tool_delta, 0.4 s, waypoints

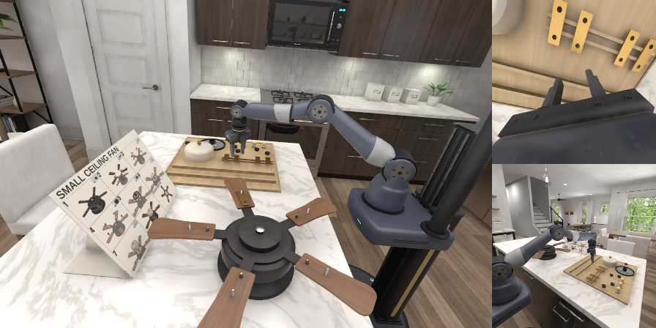R -4 518 1073, 1 99 12, 84 -7 53, 46. Base. Camera 614, 3 47 88, 100 -7 0

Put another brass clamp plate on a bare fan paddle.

R562532547500504561500 B500500500
